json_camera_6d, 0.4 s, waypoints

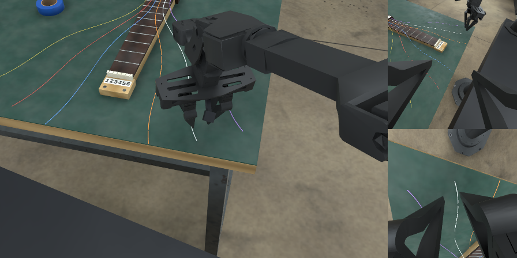R 11 -18 652, -9 53 84, -94 23 -25, 26. L -340 -130 567, 77 34 53, 3 82 -57, 66. Camera 1380, 0 -63 -77
{"right": {"position": [0.011, -0.018, 0.652], "rotation": [0.320, 0.816, -0.482, -0.943, 0.226, -0.245], "gripper": 0.026}, "left": {"position": [-0.340, -0.130, 0.567], "rotation": [0.632, -0.458, -0.625, 0.030, 0.820, -0.571], "gripper": 0.066}}

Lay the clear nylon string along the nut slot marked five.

{"right": {"position": [0.011, -0.018, 0.654], "rotation": [0.325, 0.814, -0.482, -0.942, 0.233, -0.242], "gripper": 0.014}, "left": {"position": [-0.340, -0.130, 0.567], "rotation": [0.631, -0.458, -0.626, 0.031, 0.821, -0.570], "gripper": 0.066}}
